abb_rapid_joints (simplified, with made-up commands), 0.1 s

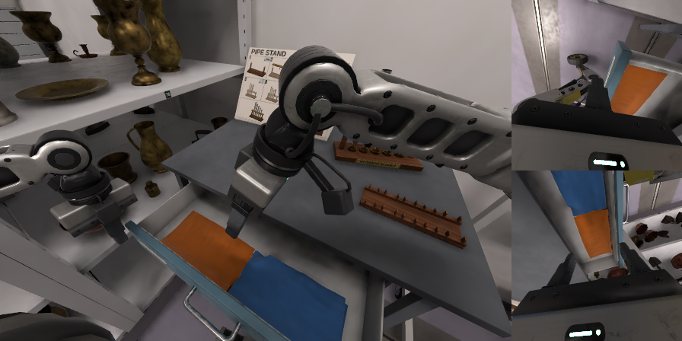R joints 90 8 -74 111 -86 87 27, 297 92 946, -3 31 -95, -97 23 11, 80. L joints 111 105 -115 134 90 -94 106, 230 376 825, -13 -7 -99, 96 -24 -11, 0. Torso joints 310. Base. Camera 121 25 1192, 73 23 -64, 30 -95 0
T_ROB_R: MoveAbsJ [90.3,8.5,-74.4,110.8,-86.3,86.6,27.5], v10, fine, tool0;
T_ROB_R: g_MoveTo 79.7;
T_ROB_L: MoveAbsJ [110.6,105.3,-115.1,133.5,89.5,-94.3,105.9], v10, fine, tool0;
T_ROB_L: g_MoveTo 0.0;
Set_torso [309.6];
Set_base [0.0,0.0,0.0];

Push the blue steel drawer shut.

T_ROB_L: MoveAbsJ [106.8,104.4,-119.6,132.1,85.3,-87.0,105.7], v200, fine, tool0;
Set_base [0.2,0.0,0.0];
